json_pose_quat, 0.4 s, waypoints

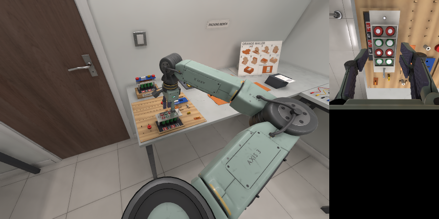R 661 12 103, 0 0 -100, 91 42 0, 63. Base. Head 4 44. Camera 238 6 517, 72 5 -70, 7 -100 0
{"arm": {"position": [0.661, 0.012, 0.103], "rotation": [0.003, 0.537, 0.843, -0.001], "gripper": 0.063}, "base": [0.000, 0.000, 0.000], "head": [0.075, 0.770]}

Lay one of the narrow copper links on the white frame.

{"arm": {"position": [0.678, -0.055, 0.132], "rotation": [0.002, 0.538, 0.843, -0.001], "gripper": 0.020}, "head": [0.072, 0.770]}
